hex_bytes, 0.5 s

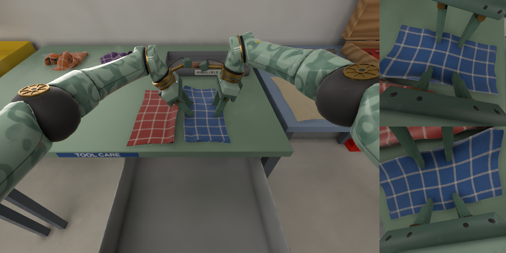R 94 408 487, -23 97 -1, -4 0 100, 48. L -1 407 487, 56 83 2, 4 0 -100, 47. Base. Head 0 46. Camera 1284, 0 72 70, 100 0 0

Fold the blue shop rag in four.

7FF8067FF80080080090B7F17F881B80080080091A800800800800800
